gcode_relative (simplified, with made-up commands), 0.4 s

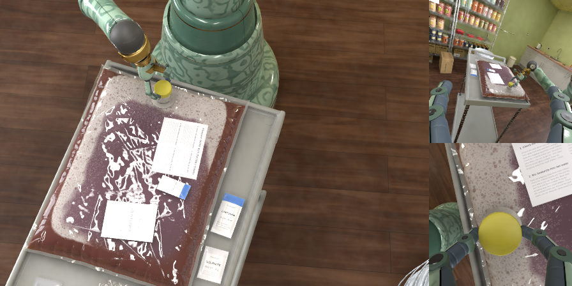R 215 -411 885, 36 9 -93, 24 -97 0, 33, tips 0 -23 96, 0 21 97. L 341 69 1147, 10 -99 -7, -94 -12 32, 83, tips 0 50 96, 0 -49 97. Camera 721 -816 2097, -25 29 -92, 76 65 0

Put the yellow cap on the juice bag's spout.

T1 G91 G1 X-0.3 Y-0.1 Z-9.7 A0.0 B0.0 C0.0 S17.8
